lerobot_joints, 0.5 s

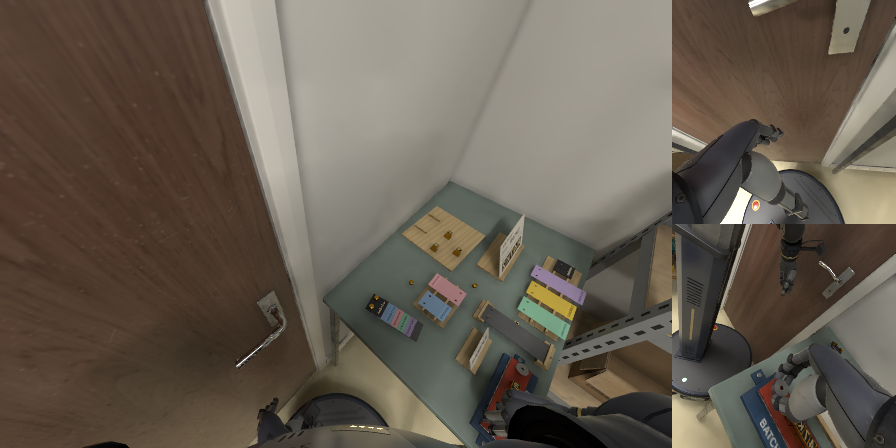R joints -54 11 45 124 79 -91 -99, 112 -347 53, 2 3 -100, 33 94 3, 18, tips 15 29 124, 24 62 126, 6 63 125, -10 43 56, -22 42 50. L joints -39 18 -53 122 125 84 -47, 166 87 -5, 29 -31 -91, -40 -90 18, 96, tips 15 12 123, 21 -106 124, 4 -106 125, -13 -107 122, -28 -104 102. Torso joints 846. Base. Camera 128 -5 695, 66 -4 -75, -7 -100 0
{"right_j1.pos": -53.5, "right_j2.pos": 11.4, "right_j3.pos": 44.5, "right_j4.pos": 124.3, "right_j5.pos": 79.0, "right_j6.pos": -91.2, "right_j7.pos": -99.0, "right_grip.pos": 19, "right_thumb_x.pos": 14.9, "right_thumb_y.pos": 29.2, "right_thumb_z.pos": 124.2, "right_index_x.pos": 24.3, "right_index_y.pos": 62.4, "right_index_z.pos": 125.6, "right_middle_x.pos": 6.0, "right_middle_y.pos": 62.9, "right_middle_z.pos": 125.1, "right_ring_x.pos": -10.1, "right_ring_y.pos": 43.3, "right_ring_z.pos": 55.6, "right_little_x.pos": -21.9, "right_little_y.pos": 41.6, "right_little_z.pos": 50.4, "left_j1.pos": -38.7, "left_j2.pos": 17.6, "left_j3.pos": -52.9, "left_j4.pos": 122.0, "left_j5.pos": 125.0, "left_j6.pos": 83.8, "left_j7.pos": -46.8, "left_grip.pos": 100, "left_thumb_x.pos": 15.1, "left_thumb_y.pos": 12.0, "left_thumb_z.pos": 123.1, "left_index_x.pos": 21.1, "left_index_y.pos": -105.6, "left_index_z.pos": 124.2, "left_middle_x.pos": 4.0, "left_middle_y.pos": -106.2, "left_middle_z.pos": 125.3, "left_ring_x.pos": -12.6, "left_ring_y.pos": -106.9, "left_ring_z.pos": 121.5, "left_little_x.pos": -28.1, "left_little_y.pos": -104.4, "left_little_z.pos": 102.2, "t1.pos": 845.9, "forward.pos": 0.0, "left.pos": 0.0, "turn_left.pos": 0.0}

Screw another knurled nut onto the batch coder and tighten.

{"right_j1.pos": -53.0, "right_j2.pos": 11.3, "right_j3.pos": 43.7, "right_j4.pos": 123.2, "right_j5.pos": 78.2, "right_j6.pos": -90.6, "right_j7.pos": -99.1, "right_grip.pos": 4, "right_thumb_x.pos": 15.9, "right_thumb_y.pos": 43.9, "right_thumb_z.pos": 120.4, "right_index_x.pos": 22.3, "right_index_y.pos": 54.4, "right_index_z.pos": 122.6, "right_middle_x.pos": 5.9, "right_middle_y.pos": 56.1, "right_middle_z.pos": 122.7, "right_ring_x.pos": -10.3, "right_ring_y.pos": 42.7, "right_ring_z.pos": 55.8, "right_little_x.pos": -21.5, "right_little_y.pos": 41.6, "right_little_z.pos": 50.3, "left_j1.pos": -38.8, "left_j2.pos": 17.6, "left_j3.pos": -52.9, "left_j4.pos": 121.9, "left_j5.pos": 125.0, "left_j6.pos": 83.8, "left_j7.pos": -46.8, "left_grip.pos": 100, "left_thumb_x.pos": 15.0, "left_thumb_y.pos": 12.0, "left_thumb_z.pos": 123.1, "left_index_x.pos": 21.1, "left_index_y.pos": -105.6, "left_index_z.pos": 124.2, "left_middle_x.pos": 3.9, "left_middle_y.pos": -106.2, "left_middle_z.pos": 125.3, "left_ring_x.pos": -12.6, "left_ring_y.pos": -106.9, "left_ring_z.pos": 121.5, "left_little_x.pos": -28.2, "left_little_y.pos": -104.4, "left_little_z.pos": 102.2, "t1.pos": 845.9, "forward.pos": 0.0, "left.pos": 0.0, "turn_left.pos": 0.0}
